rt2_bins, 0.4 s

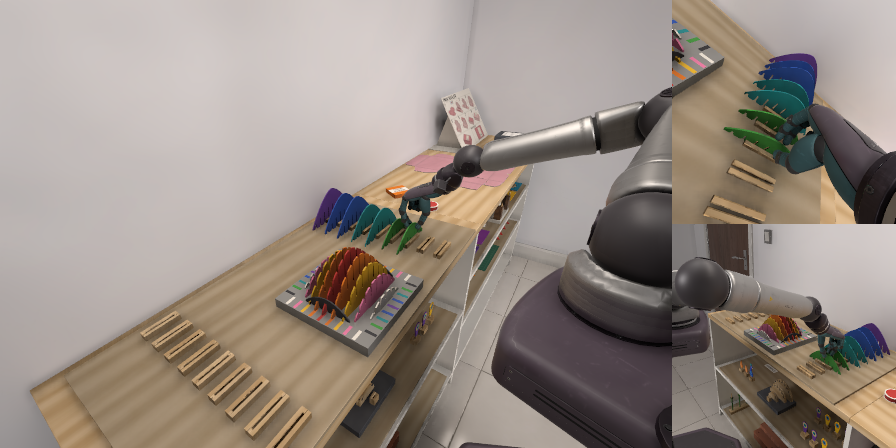R 551 -163 66, 7 2 -100, 96 26 7, 14, tips 15 32 124, 23 61 126, 6 61 125, -10 40 66, -21 39 59. Base. Camera 14 503 524, 71 -52 -48, -61 -79 -5

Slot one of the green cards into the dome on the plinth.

0 128 127 128 128 128 128 255 128 134 128 128 120 128 128 121 128 128 128 128 128 128 128 128 128 128
